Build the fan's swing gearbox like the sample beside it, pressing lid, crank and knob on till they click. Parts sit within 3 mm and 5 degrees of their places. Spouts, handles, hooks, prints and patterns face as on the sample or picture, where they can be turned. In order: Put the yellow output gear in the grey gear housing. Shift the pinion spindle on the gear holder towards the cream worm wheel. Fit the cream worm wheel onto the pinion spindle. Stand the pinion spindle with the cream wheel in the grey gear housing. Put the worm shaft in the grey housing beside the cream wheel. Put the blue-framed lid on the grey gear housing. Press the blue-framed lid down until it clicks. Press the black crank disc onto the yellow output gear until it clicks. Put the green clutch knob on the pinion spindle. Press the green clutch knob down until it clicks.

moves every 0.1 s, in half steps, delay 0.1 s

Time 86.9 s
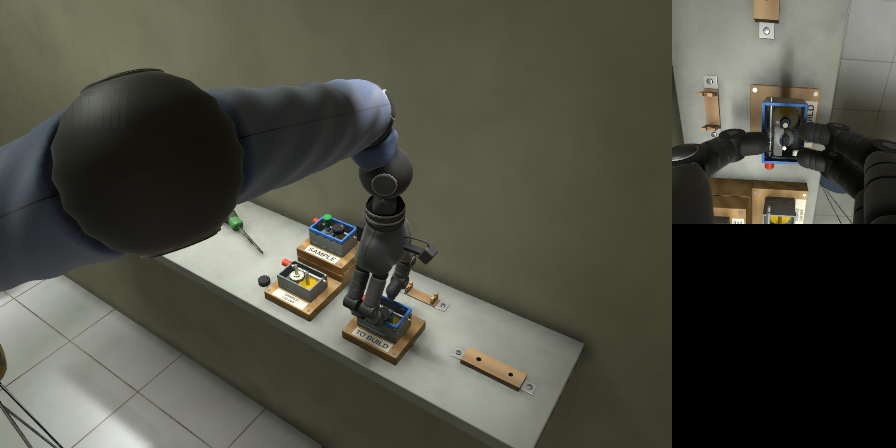C537 R514673422500600500443500418029t500473659i515525660m485525660e469546330

R496508499
R496508499
R498508499
R498512499
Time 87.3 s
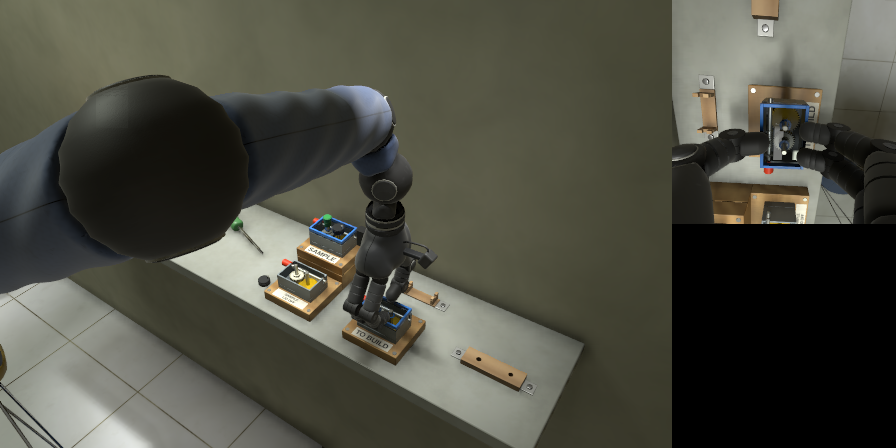C537 R514675422500600500443500418029t500473658i515525660m485525660e469547330

R496516499m500500501
R496520499t500499501
R498526499t500502500i500499500m500499500
R498530499t500504500i500497500m500497500
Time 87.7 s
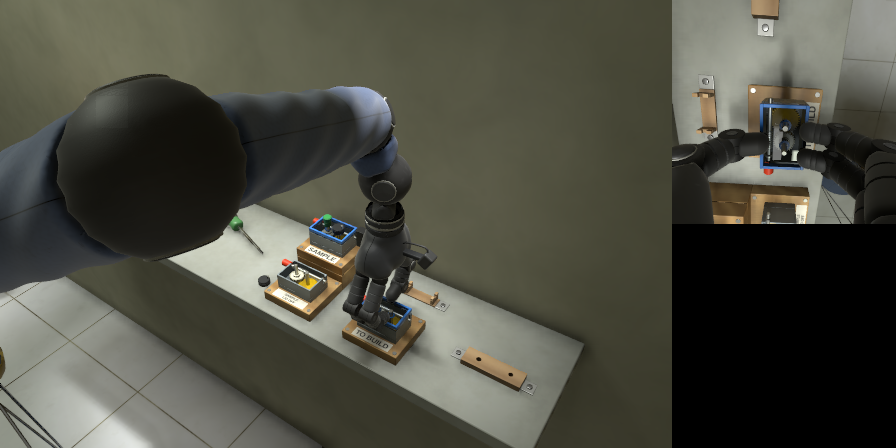C537 R514675422500600500443500418029t500473657i515525659m485525659e470547330

R496532499t500506499i500495499m500495499
R496532499t500507499i500493500m500494500
Rt500507499i500493500m500493500
hold
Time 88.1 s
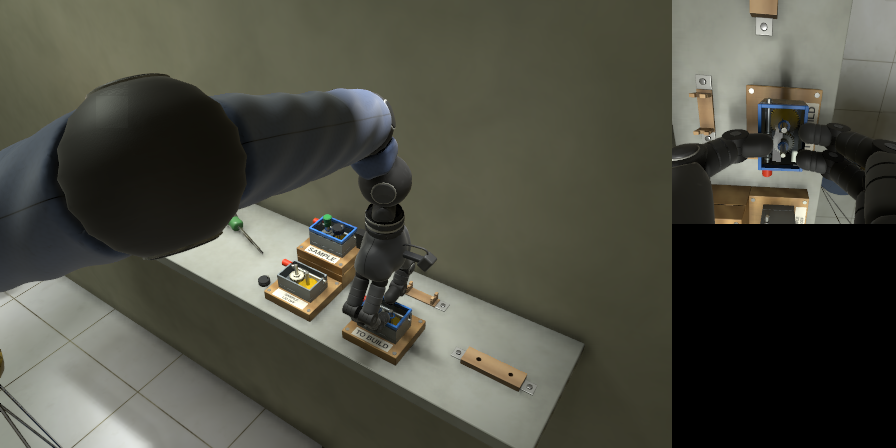C537 R514676421500600499443499418022t500479654i515523656m485523656e470547331

Rt500501501i500496502m500496502
R501524504t500499502i500498503m500498503
R501514504t500497502i500499503m500499503
R501502504t500496503i500500504m500500504
R501490504t500495503i500501504m500501504
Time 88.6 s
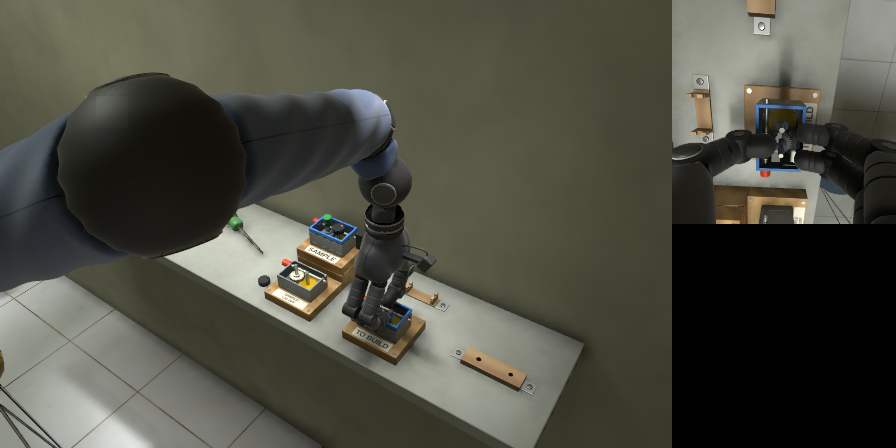C537 R514676421499600499443499418019t500481655i515522656m485522656e470547331

R499482504
R496482501t500497501m500501501
Rt500497501i500502500m500502500
Ri500502500
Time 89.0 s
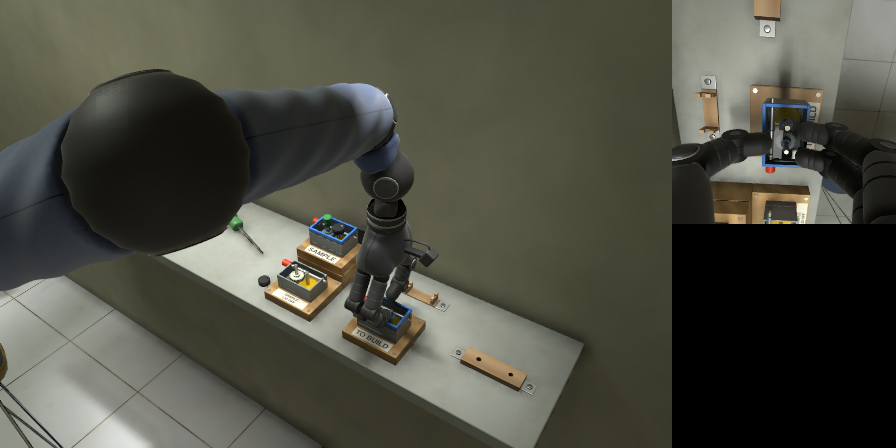C537 R515674422500600500443499418025t500476658i515523660m485523660e469546331

hold
hold
R498484499
R496468499500502500500
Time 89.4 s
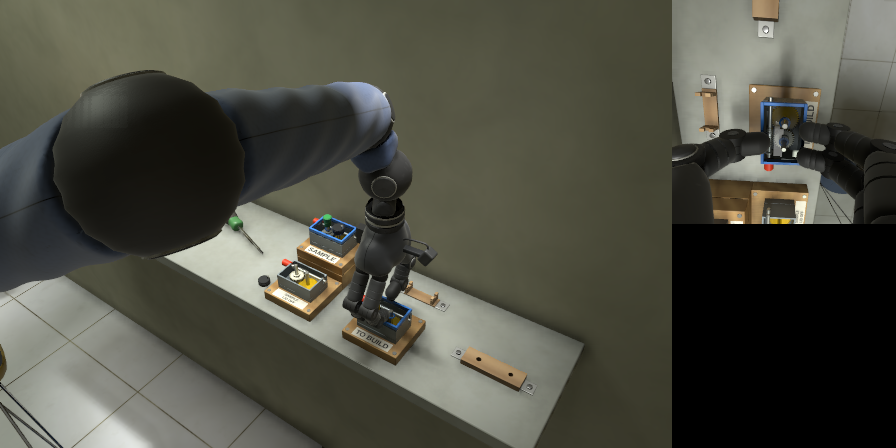C537 R514673422500600500443500418029t500474658i515525660m485525660e469546330

R489454503500510500500
R481452509500520500500t500501500
R466462520500536500500i500499500m500499500
R453476529500550500500
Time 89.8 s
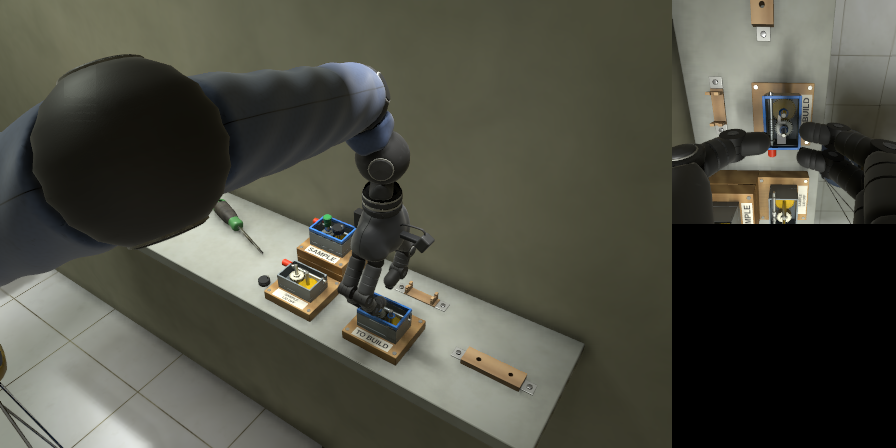C537 R513665422500600500436500423029t500474658i515525660m485525660e467543329

R448488532500554500500
R449492530500554500500
R452494526500554500500
R454496525499556502500
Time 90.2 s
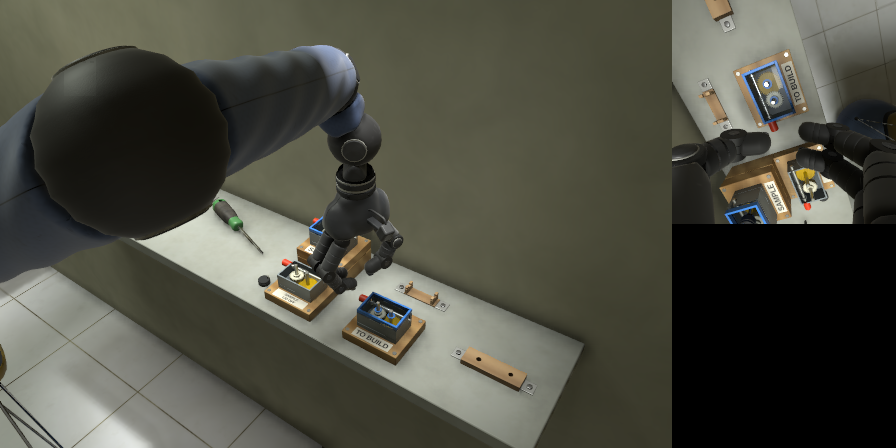C537 R503662429501600500412500453027t500475658i515524660m485524659e467542330

R456498525501556502500
R458498526502554501500
R458498524500554500500
R458496524500554500500
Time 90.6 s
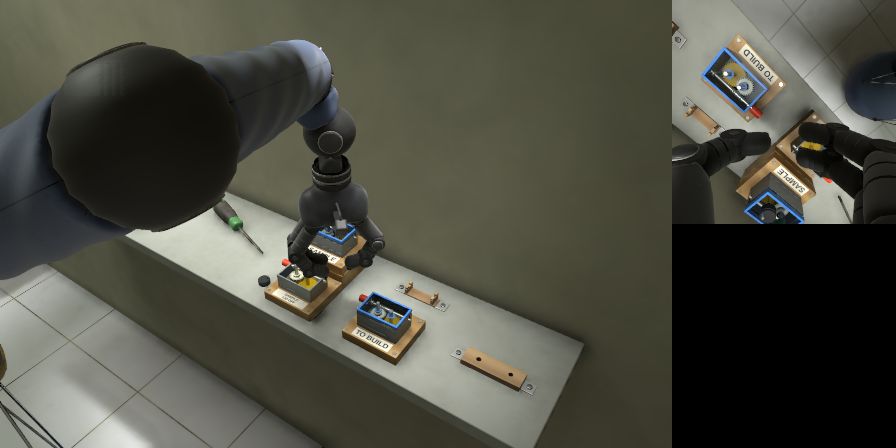C537 R494662434500600500400500493027t500475658i515524660m485524659e468543333

R458496524502554501500
R459498522502556501500
R461498523500556500500
R461496523500554500500
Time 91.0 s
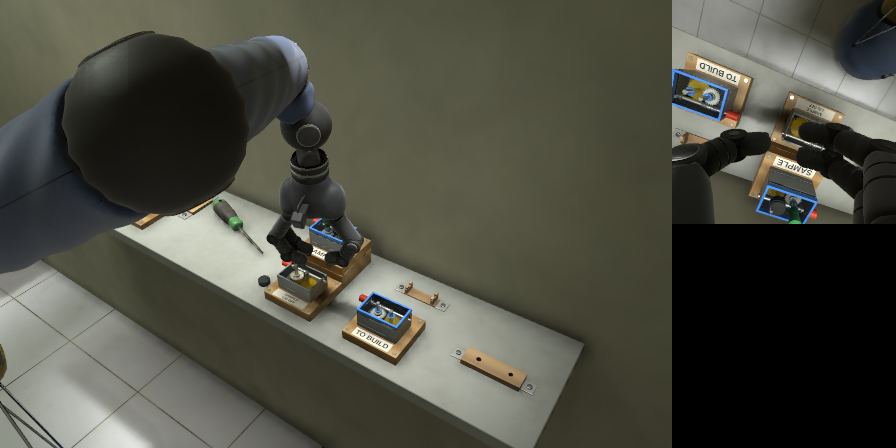C537 R485662440501600500406501534027t500475658i515524660m485524659e469542337

R459496522501554502500
R459498522501554502500
R459500522500556500500e511508520
R460502525500556500500
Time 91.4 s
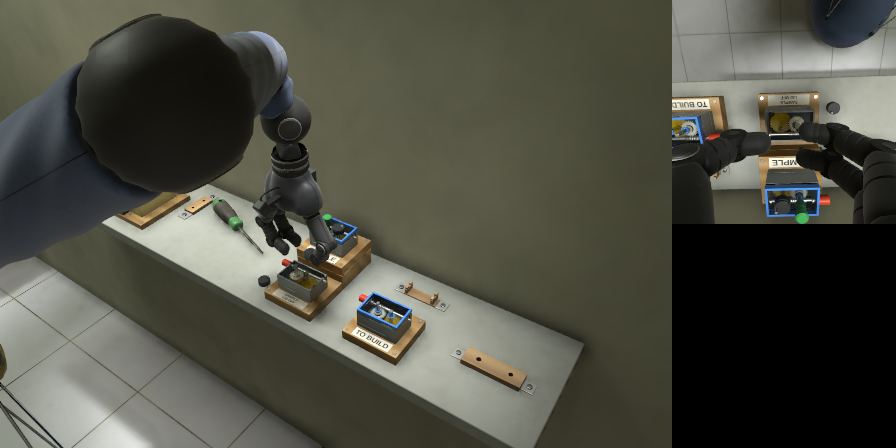C537 R477662445500600500427500569027t500475658i515524660m485524659e470541342

R458504524502554501500
R458506524502554501500
R456510524502554501500
R456518524500554500500
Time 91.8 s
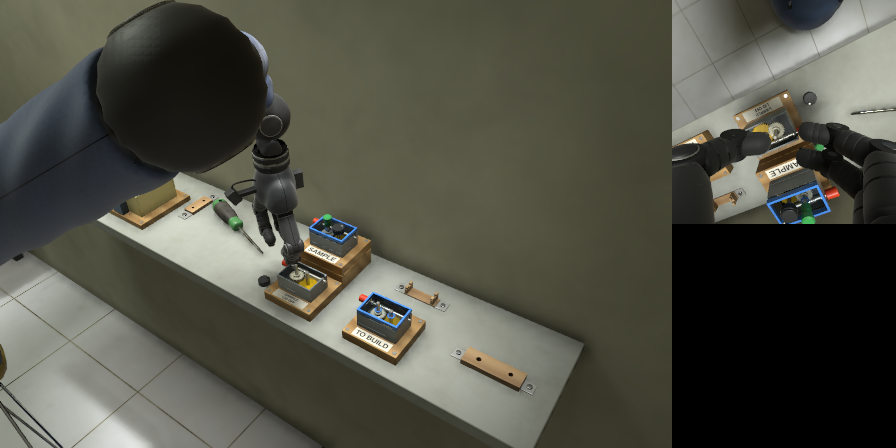C537 R469663450500600500462500592027t500475658i515524660m485524659e471540348

R463528521500556500500
R466538520502556501500
R469548516501554502500
R474552514502550501500
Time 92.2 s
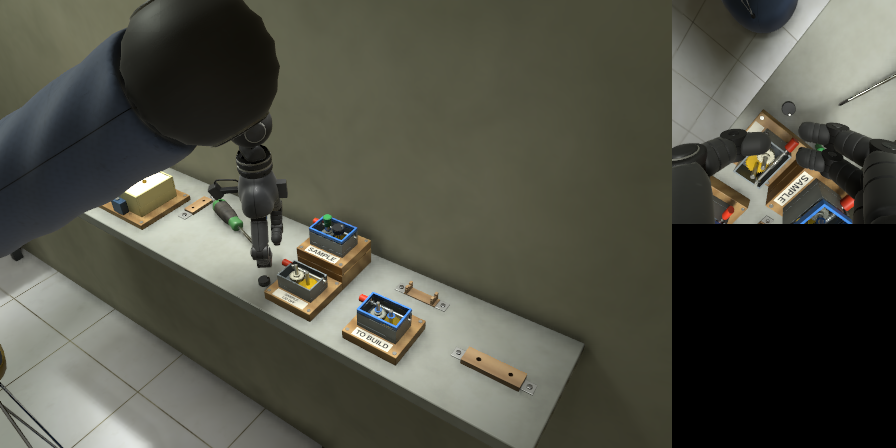C537 R461670455501600499503501600027t500475658i515524660m485524659e473540356

R481546509502538501500
R488534505502522501500e516528509
R494518500502510501500e513524499
Re505514495
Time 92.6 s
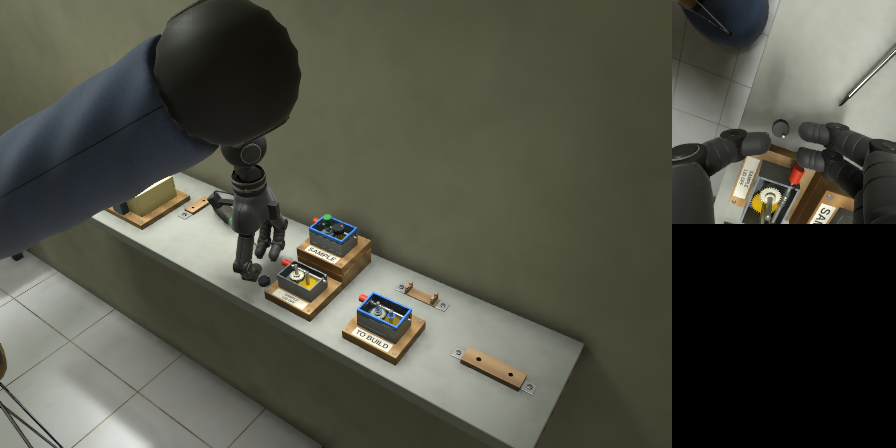C537 R457680457500600500531501595027t500475658i515524660m485524659e476544363

hold
hold
R499506496
R500516492
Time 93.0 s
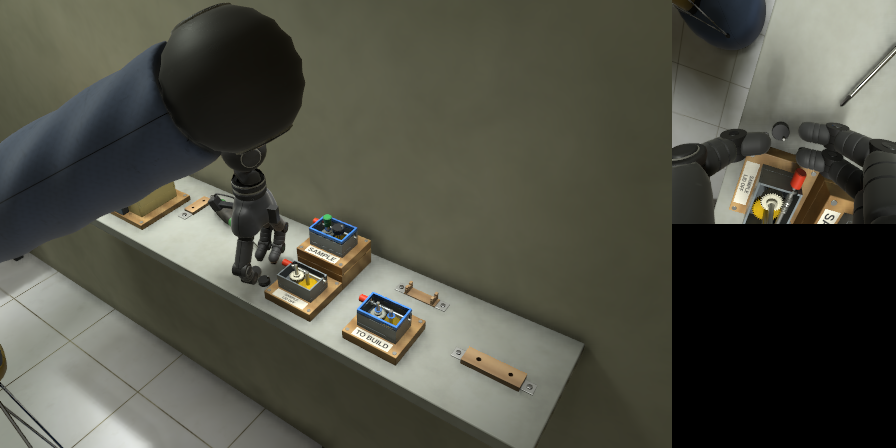C537 R457681457500600500532500595027t500475658i515524660m485524659e477545362

R500522492
R499522496501500498500t500503500i500496500m500497500
R496520499t500504500i500495500m500496500
R496516499t500504500m500496500
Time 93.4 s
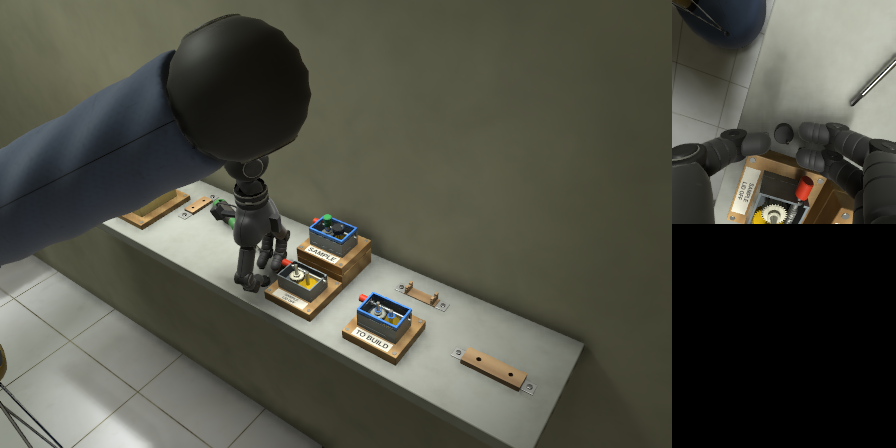C537 R457686456500600500532500595026t500475658i515523660m485524659e478548363

Rt500503500i500495500m500496500
R498500499t500503500i500495500m500496500
Rt500503500m500496500
Rt500503500i500495500m500496500
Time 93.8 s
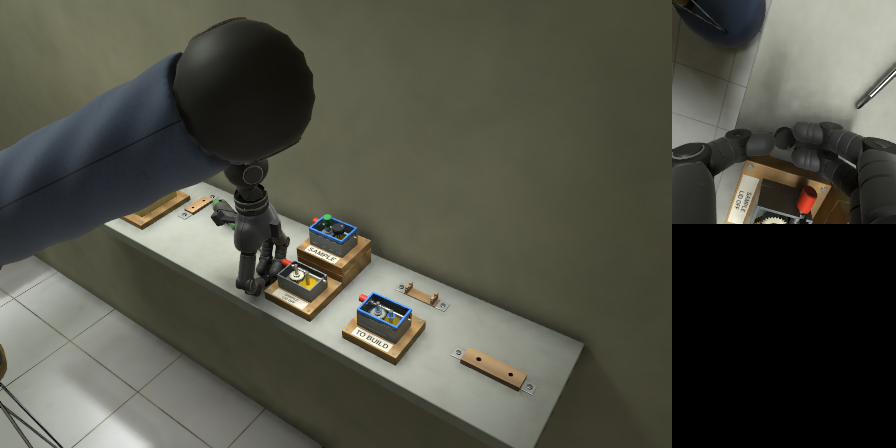C537 R457688456500600500532500595016t500480658i515517660m485519659e479549364

Rt500498500i500501500m500496501
Rt500499500i500499500m500500501
Rt500502499i500498499m500500499
Rt500504498m500499498
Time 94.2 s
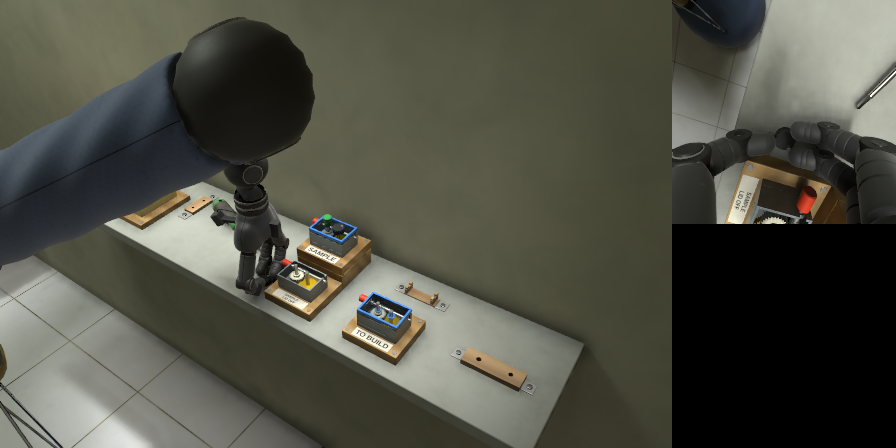C537 R457688456500600500532500595014t500480659i515516660m485515660e479549364

Rt500502499m500500499
Rt500503499i500497499m500498500
Rm500498499
Rt500503499i500496498m500497499
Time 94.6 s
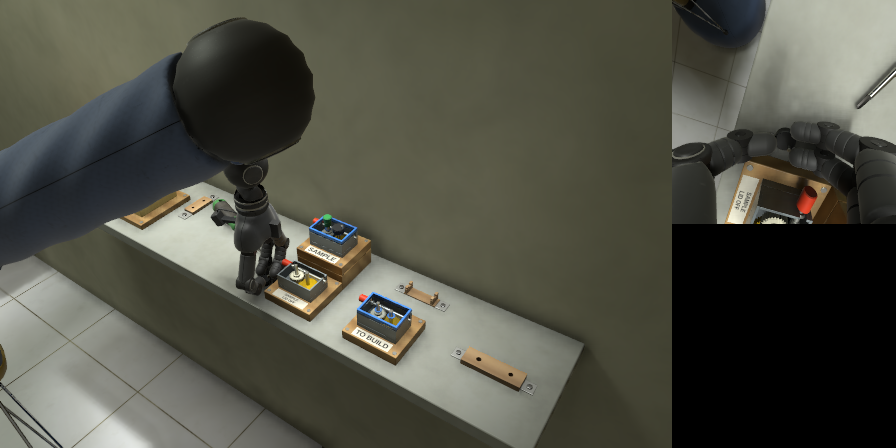C537 R457688456500600500532500595012t500481658i515516660m485516660e479549364

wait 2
R497482497
R500462494500504500500
R502434486500510500500
R505414474500516500500e481484439
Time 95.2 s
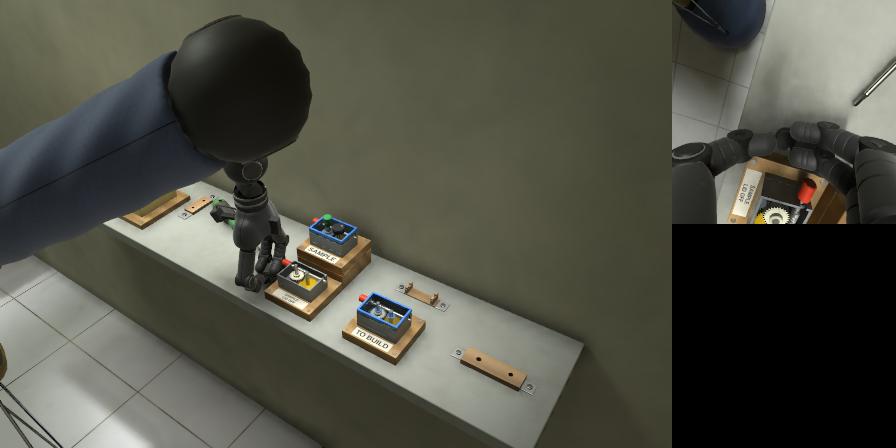C537 R458685455500600500533500594012t500481658i515516660m485516660e478547361

R509400467498522499500e480486428
R514396462498528499500e478490426
R530406456498530499500t500504498i500495497m500496498
R551420447498532499500
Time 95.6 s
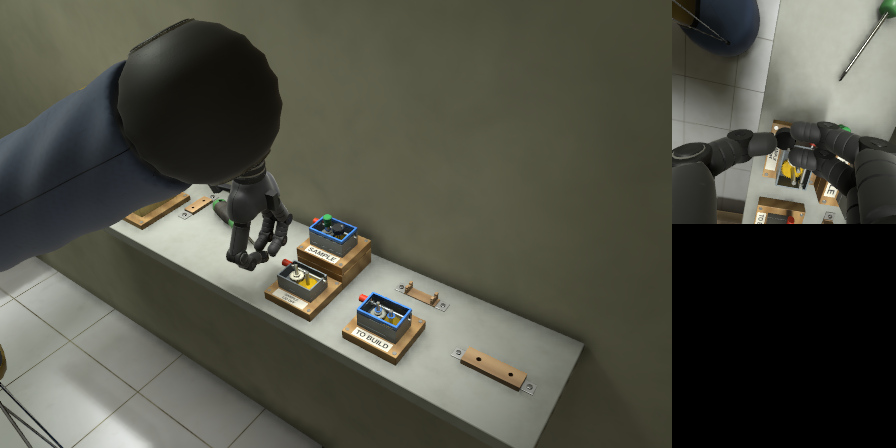C537 R460665448500600501547499588012t500481658i515516660m485516660e473544346

R571448442498534499500
R584470440498534499500
R591488439498534499500e485512448
R593496440498536499500e468472465
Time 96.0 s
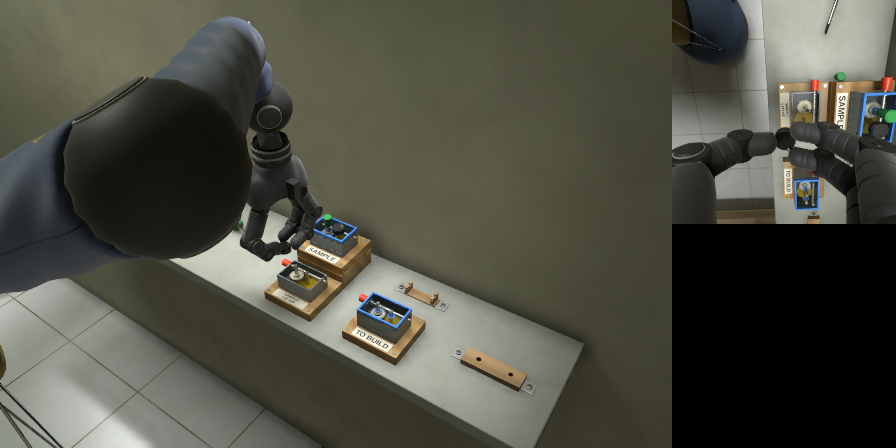C537 R475653437500600501567500574012t500481658i515516660m485516660e470549329

R594496442497534497500e458444480
R596498443497532497500e460440494
R597510447499532498500e480472497
R599524456499530498500
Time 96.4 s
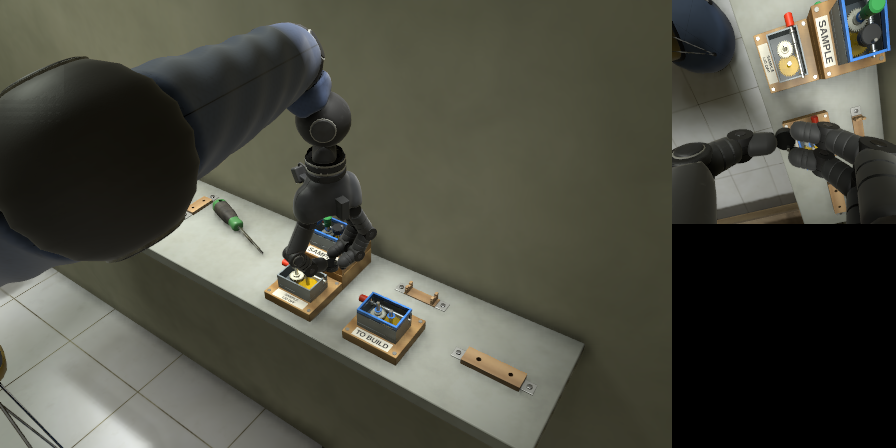C537 R495653424499600500584501555012t500481658i515516660m485516660e462540324

R590546474499526498500
R575558491499522496500
R548552500499514496500
R522536502499508496500
